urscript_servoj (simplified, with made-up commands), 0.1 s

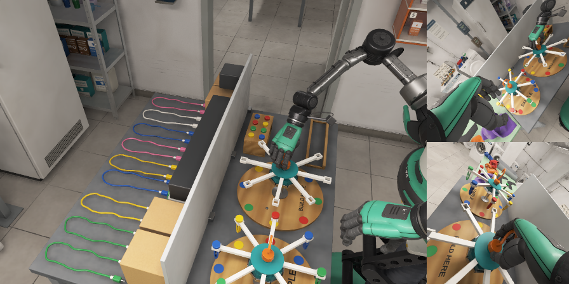R joints 124 45 -124 109 124 -36 -26, 456 -53 164, 0 4 -100, 32 95 3, 23, tips 13 27 124, 22 66 126, 4 65 125, -13 59 122, -27 61 110. L joints 108 102 -46 123 118 -100 11, 267 355 417, 0 0 -100, -94 35 0, 46, tips 15 -16 125, 21 -77 126, 4 -77 125, -12 -78 122, -28 -80 109. Torso joints 289. Base. Camera 451 790 1023, 22 -70 -68, -96 -29 -1
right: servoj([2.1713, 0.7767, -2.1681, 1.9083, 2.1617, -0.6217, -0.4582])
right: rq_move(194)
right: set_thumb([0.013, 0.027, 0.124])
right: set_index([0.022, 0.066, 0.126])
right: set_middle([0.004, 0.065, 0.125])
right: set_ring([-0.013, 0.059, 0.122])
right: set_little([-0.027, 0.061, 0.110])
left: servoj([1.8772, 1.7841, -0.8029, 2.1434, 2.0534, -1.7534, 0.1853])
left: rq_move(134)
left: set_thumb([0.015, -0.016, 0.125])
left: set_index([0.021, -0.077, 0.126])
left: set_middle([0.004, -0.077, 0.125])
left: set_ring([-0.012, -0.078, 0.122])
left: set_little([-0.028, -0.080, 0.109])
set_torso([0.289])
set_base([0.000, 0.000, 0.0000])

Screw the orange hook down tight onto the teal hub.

right: servoj([2.1224, 0.7822, -2.1087, 1.8730, 2.2065, -0.6865, -0.5716])
right: rq_move(232)
right: set_thumb([0.019, 0.038, 0.121])
right: set_index([0.021, 0.059, 0.124])
right: set_middle([0.004, 0.062, 0.124])
right: set_little([-0.027, 0.062, 0.110])
left: servoj([1.8778, 1.7862, -0.8033, 2.1436, 2.0545, -1.7531, 0.1837])
left: rq_move(132)
left: set_thumb([0.015, -0.016, 0.124])
left: set_middle([0.004, -0.076, 0.125])
set_base([0.000, 0.000, -0.0002])
